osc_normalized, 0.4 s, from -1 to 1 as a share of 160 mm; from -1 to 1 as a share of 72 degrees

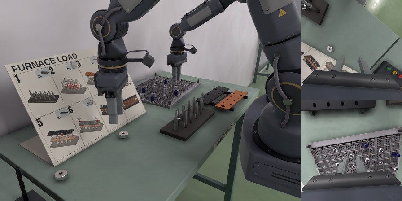R 553 -290 73, -1 0 -100, 9 100 0, 25. L 460 291 146, 0 0 -100, -40 92 0, 44. Base. Camera 100 716 418, 47 -79 -39, -86 -51 -1

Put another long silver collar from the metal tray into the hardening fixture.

[0.009, -0.020, -0.085, 0.001, -0.002, 0.000, 0.55, -0.001, 0.000, 0.000, 0.000, 0.000, 0.000, 0.20, 0.000, 0.000, 0.000]
